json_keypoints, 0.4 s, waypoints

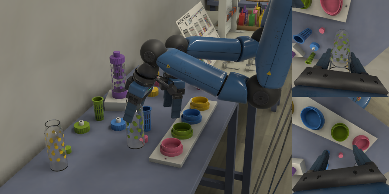R 450 88 118, 7 6 -100, -62 79 0, 77. L 522 241 168, 34 1 -94, -2 100 0, 57. Base. Camera 2 1284 793, 37 -82 -44, -92 -39 -4
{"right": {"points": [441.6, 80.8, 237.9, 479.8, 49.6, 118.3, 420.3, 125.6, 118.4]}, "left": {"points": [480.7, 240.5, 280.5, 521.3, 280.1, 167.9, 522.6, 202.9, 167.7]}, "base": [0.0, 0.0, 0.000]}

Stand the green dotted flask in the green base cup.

{"right": {"points": [476.4, -52.1, 278.8, 516.2, -88.8, 161.4, 480.6, 0.9, 160.9]}, "left": {"points": [409.6, 124.4, 298.4, 458.5, 144.7, 185.6, 438.7, 80.3, 185.5]}, "base": [0.0, 0.1, 0.000]}
